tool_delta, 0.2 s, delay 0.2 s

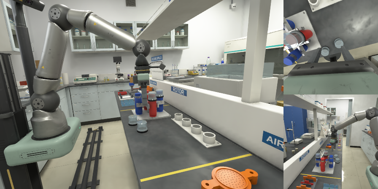R 4 151 623, 1 100 0, 2 0 -100, 68. Camera 283, -1 20 98, 100 5 0

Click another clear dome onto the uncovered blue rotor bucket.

R484540556500500505500
